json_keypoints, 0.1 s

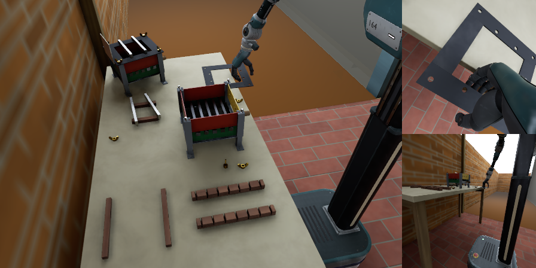R 273 -573 804, -36 8 -93, 93 -4 -37, 52, tips 15 13 125, 21 81 125, 4 80 126, -13 81 122, -28 83 109. Base. Camera 686 648 1594, -10 -72 -68, -98 18 -4
{"arm": {"points": [316.5, -582.6, 915.1, 239.4, -571.4, 817.0, 306.5, -574.3, 790.5], "thumb": [14.7, 13.1, 124.6], "index": [21.1, 80.6, 125.2], "middle": [4.4, 80.1, 125.6], "ring": [-12.6, 80.9, 121.8], "little": [-27.5, 82.8, 109.4]}, "base": [0.0, 0.0, 0.000]}

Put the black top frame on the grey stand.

{"arm": {"points": [316.8, -582.6, 915.0, 240.8, -571.5, 816.4, 305.6, -574.3, 790.8], "thumb": [14.7, 16.2, 124.6], "index": [21.1, 77.5, 125.2], "middle": [3.5, 77.3, 124.7], "ring": [-12.6, 78.0, 121.8], "little": [-27.4, 80.2, 109.4]}}
